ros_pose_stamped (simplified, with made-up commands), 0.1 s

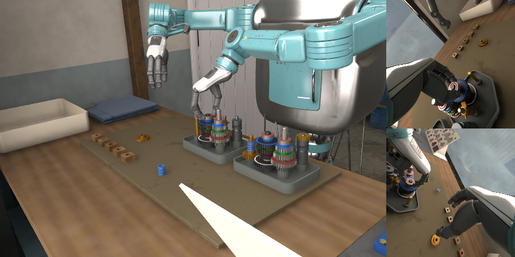R 496 -230 1014, 1 0 -100, 77 64 0, 71, tips 15 3 124, 24 89 126, 6 90 126. L 449 -70 928, 1 0 -100, -95 31 -1, 20, tips 15 -26 124, 24 -59 125, 6 -62 125. Base. Camera 1048 652 1227, -57 -75 -34, -78 62 -6
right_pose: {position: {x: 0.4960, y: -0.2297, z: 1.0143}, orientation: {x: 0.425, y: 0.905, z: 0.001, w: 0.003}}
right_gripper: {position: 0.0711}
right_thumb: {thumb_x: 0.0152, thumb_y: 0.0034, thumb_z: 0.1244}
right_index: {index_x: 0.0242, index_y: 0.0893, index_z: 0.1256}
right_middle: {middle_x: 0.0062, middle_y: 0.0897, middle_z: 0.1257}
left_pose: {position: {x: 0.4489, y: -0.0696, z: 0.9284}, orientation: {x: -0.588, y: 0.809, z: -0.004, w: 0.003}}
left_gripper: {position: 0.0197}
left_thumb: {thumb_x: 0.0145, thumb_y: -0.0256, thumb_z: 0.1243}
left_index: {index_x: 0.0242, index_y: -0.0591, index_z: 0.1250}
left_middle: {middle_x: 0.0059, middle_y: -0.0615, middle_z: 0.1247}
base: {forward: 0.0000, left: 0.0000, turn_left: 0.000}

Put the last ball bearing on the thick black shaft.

right_pose: {position: {x: 0.4964, y: -0.2295, z: 1.0142}, orientation: {x: 0.425, y: 0.905, z: 0.001, w: 0.003}}
right_gripper: {position: 0.0714}
right_thumb: {thumb_x: 0.0155, thumb_y: 0.0038, thumb_z: 0.1245}
right_index: {index_x: 0.0242, index_y: 0.0895, index_z: 0.1256}
right_middle: {middle_x: 0.0062, middle_y: 0.0899, middle_z: 0.1258}
left_pose: {position: {x: 0.4479, y: -0.0685, z: 0.9294}, orientation: {x: -0.588, y: 0.809, z: -0.001, w: 0.002}}
left_gripper: {position: 0.0052}
left_thumb: {thumb_x: 0.0155, thumb_y: -0.0346, thumb_z: 0.1223}
left_index: {index_x: 0.0232, index_y: -0.0551, index_z: 0.1240}
left_middle: {middle_x: 0.0059, middle_y: -0.0575, middle_z: 0.1237}
base: {forward: 0.0001, left: 0.0000, turn_left: 0.000}
